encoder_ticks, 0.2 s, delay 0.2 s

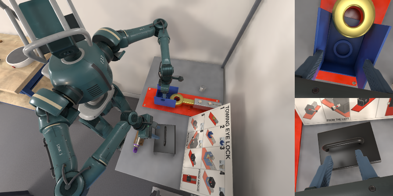R joints 88 39 -101 125 -133 70 77, 451 -76 165, 54 18 -82, 32 -95 1, 45. L joints 86 55 -100 118 -100 78 75, 392 214 111, 1 0 -100, 17 -98 0, 80. Torso joints 483. Base. Camera 547 -286 893, -27 45 -85, 91 41 -7
3051,2491,899,3473,539,2850,2922,45,3023,2670,905,3391,915,2941,2898,80,483,0,0,2048

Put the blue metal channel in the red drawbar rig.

3053,2493,900,3476,540,2851,2922,45,3048,2630,898,3285,955,2934,2827,90,482,0,0,2048
